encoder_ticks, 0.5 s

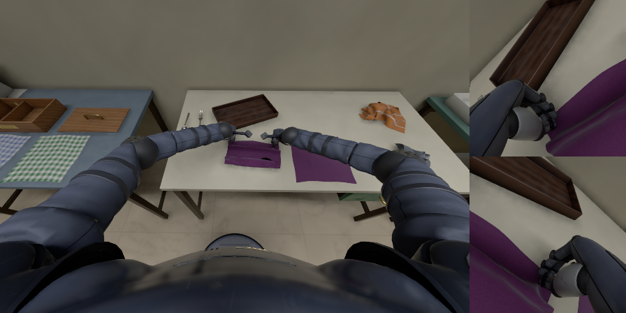R joints 58 37 -89 77 30 -46 69, 623 -211 855, 0 0 -100, 100 -4 0, 0, tips 15 42 125, 24 54 126, 6 53 126, -10 40 66, -21 39 60. L joints 61 10 -93 58 33 -47 65, 648 16 855, 0 0 -100, -99 13 0, 0, tips 15 -42 124, 24 -54 126, 6 -53 125, -10 -40 66, -22 -39 60. Torso joints 825. Base. Head 0 57. Camera 119 0 1523, 54 0 -84, 0 -100 0
2704,2467,1037,2924,2390,1523,2829,0,15,42,125,24,54,126,6,53,126,-10,40,66,-21,39,60,2747,2159,988,2706,2426,1516,2791,0,15,-42,124,24,-54,126,6,-53,125,-10,-40,66,-22,-39,60,825,0,0,2048,2048,2700

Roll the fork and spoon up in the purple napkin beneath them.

2702,2465,1035,2919,2393,1525,2827,0,18,72,113,19,36,120,5,36,119,-10,40,63,-21,39,58,2745,2155,988,2696,2430,1520,2786,0,18,-68,115,20,-39,121,5,-39,120,-10,-40,63,-21,-39,57,825,0,0,2048,2048,2700
